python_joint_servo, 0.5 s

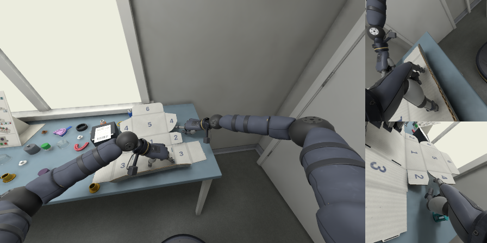R joints 84 36 -109 80 109 -16 -42, 648 -98 8, 33 10 -94, 37 90 23, 0, tips 30 83 87, 22 143 97, 5 41 64, -10 37 59, -21 38 55. L joints 50 40 -63 111 71 -64 -27, 459 59 14, 12 2 -99, -9 100 1, 66, tips 15 8 124, 15 -102 125, 6 -43 74, -10 -41 66, -22 -40 59. Torso joints 629. Base. Camera 133 -9 550, 76 -8 -65, -10 -99 0
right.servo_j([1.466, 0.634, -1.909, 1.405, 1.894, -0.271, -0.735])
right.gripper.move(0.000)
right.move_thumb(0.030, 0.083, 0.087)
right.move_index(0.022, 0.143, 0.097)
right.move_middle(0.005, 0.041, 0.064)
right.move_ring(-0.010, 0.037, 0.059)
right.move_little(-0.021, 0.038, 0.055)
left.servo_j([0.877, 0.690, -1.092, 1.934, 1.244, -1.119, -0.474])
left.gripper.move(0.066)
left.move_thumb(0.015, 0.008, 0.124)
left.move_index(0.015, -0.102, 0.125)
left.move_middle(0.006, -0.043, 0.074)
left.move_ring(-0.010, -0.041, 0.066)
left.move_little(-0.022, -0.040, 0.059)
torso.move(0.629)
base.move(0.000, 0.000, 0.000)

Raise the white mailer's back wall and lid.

right.servo_j([1.187, 0.554, -1.425, 1.107, 2.269, -0.722, -1.310])
right.move_index(0.036, 0.146, 0.093)
right.move_ring(-0.010, 0.038, 0.059)
right.move_little(-0.021, 0.038, 0.056)
left.servo_j([0.861, 0.688, -1.105, 1.914, 1.246, -1.112, -0.496])
left.gripper.move(0.050)
left.move_thumb(0.017, -0.002, 0.126)
left.move_index(0.020, -0.094, 0.127)
left.move_little(-0.021, -0.040, 0.059)
